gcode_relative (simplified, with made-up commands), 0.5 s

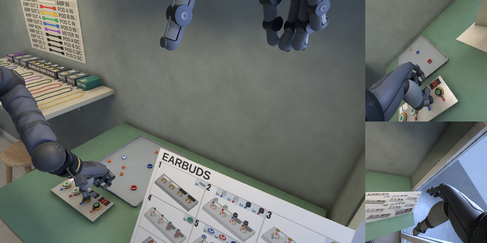R 480 -101 582, 0 0 -100, 100 0 0, 96, tips 15 -12 123, 21 106 124, 4 106 125, -13 107 122, -28 104 102. L 332 276 47, 0 0 -100, -87 -50 0, 12, tips 17 -28 106, 18 -66 108, 6 -43 74, -10 -40 66, -21 -39 60. Base. Camera 350 -301 618, 34 80 -49, 93 -37 6

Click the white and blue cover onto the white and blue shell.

T2 G91 G1 X36.1 Y71.4 Z-1.9 A-0.2 B0.0 C19.1 S11.6
